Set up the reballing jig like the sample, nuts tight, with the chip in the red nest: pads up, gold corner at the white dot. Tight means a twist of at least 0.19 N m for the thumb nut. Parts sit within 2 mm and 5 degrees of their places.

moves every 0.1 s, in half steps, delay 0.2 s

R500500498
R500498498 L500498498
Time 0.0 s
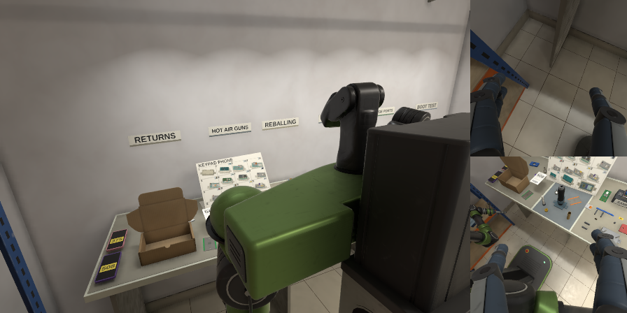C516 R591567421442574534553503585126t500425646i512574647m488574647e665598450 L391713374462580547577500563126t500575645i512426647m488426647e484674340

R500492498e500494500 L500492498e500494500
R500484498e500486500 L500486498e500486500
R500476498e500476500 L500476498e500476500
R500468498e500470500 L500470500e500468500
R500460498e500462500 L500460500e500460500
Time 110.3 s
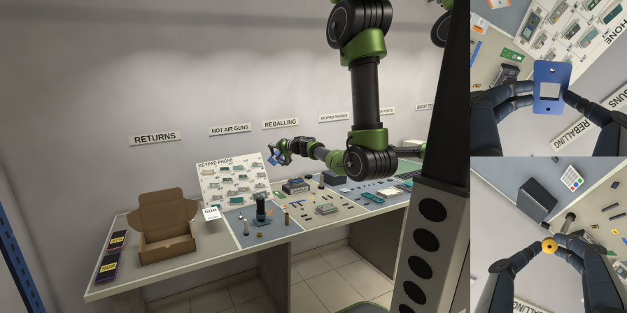C516 R656605549476568570448552432016t500483645i512516646m488515646e702548428 L549583523475565572432436534038t500528629i512473630m488473630e588549392

hold
L516504494496502500500
L529514491490504501500
L557530482478508502500
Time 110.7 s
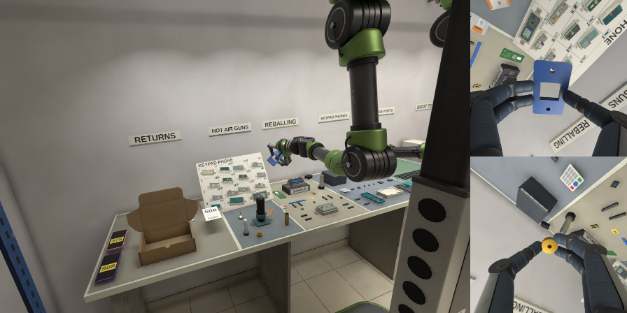C516 R656605549476568570448552432016t500483645i512516646m488515646e702548428 L549583523476565572432436534038t500528629i512473630m488473630e588549392

L580544478470514503500
L600556472462518504500
L611562469458520504500t500495498i500503500m500503500
L615564467456522502500
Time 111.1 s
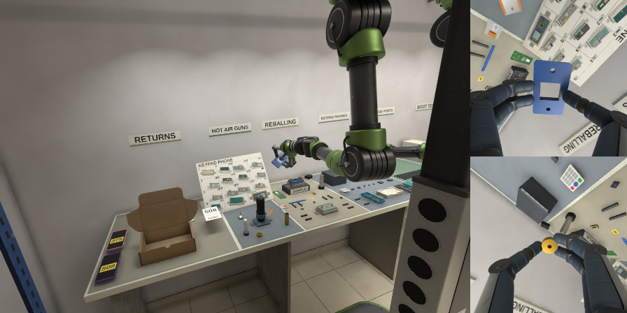C516 R656605549476568570448552432016t500483645i512516646m488515646e702548428 L560589520479574563435441548038t500528629i512473630m488473630e585549390

L615566467458524502500
L613568469458524500500
L611572469458526498500
L608576469457526496500
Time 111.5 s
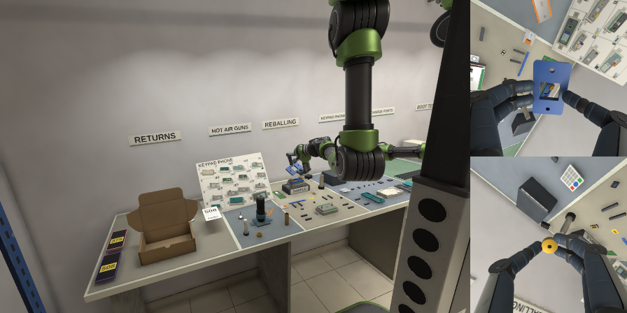C516 R656605549476568570448552432016t500483645i512516646m488515646e702548428 L577599515483586549443451566038t500527629i512472631m488472631e580549393

L606580469457526496500
L602584472459526494500
L598590472459526494500
L588596475461524492500
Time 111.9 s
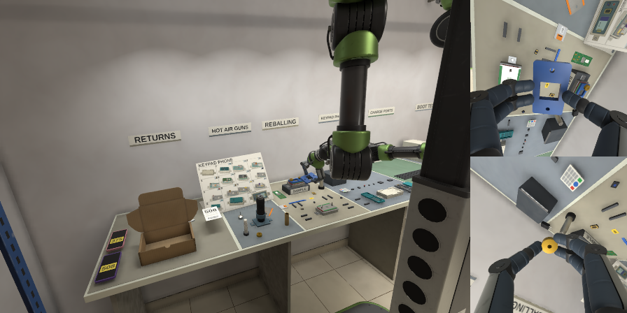C516 R656605549476568570448552432016t500483645i512516646m488515646e702548428 L595612509489595529453470583038t500527629i512472631m488472631e579551400

L574600477463522490500
L555596483469518489500
L537588486475514490500
L521566492
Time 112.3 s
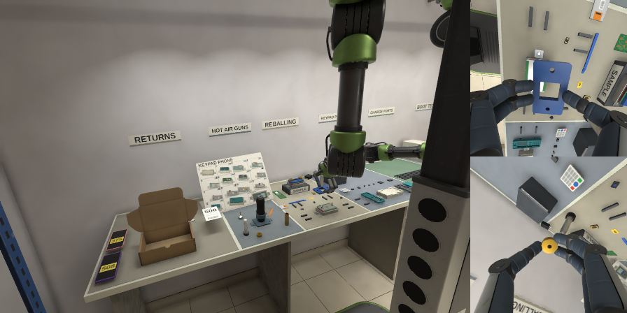C516 R656605549476568570448552432016t500483645i512516646m488515646e702548428 L609629505496600508464491593038t500527629i512472631m488472631e582552410

L510544495
L504522496
hold
hold
